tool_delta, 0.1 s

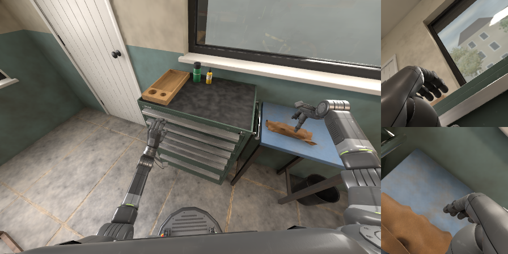R 592 531 486, 0 100 0, 41 0 91, 94, tips 15 -9 124, 21 99 126, 4 102 126, -12 103 121, -27 99 105. L -140 532 466, 36 14 92, -5 99 -13, 55, tips 15 -12 124, 21 -82 125, 4 -82 125, -13 -83 121, -28 -84 109. Base. Head -3 49. Camera 600, 0 76 65, 100 0 0

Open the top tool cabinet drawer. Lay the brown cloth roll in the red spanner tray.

R498505508499500500501t500500500i500503499m500500500r500500500l499503498 L499502508502500500501i500500500r500500500l500500500 B500500500
